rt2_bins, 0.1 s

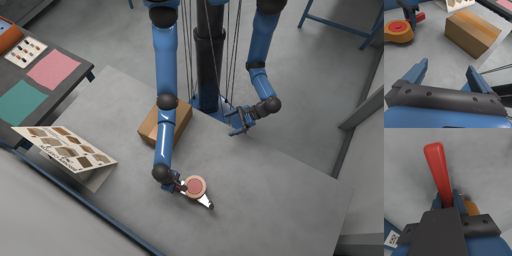R 653 -267 49, 8 17 -98, -89 45 0, 26. L 411 25 177, 3 -81 -59, -100 -4 0, 94. Base. Camera 915 -159 1239, -43 0 -90, 11 99 -5

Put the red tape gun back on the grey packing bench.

0 128 128 123 128 128 128 254 128 128 128 128 128 128 0 128 128 128
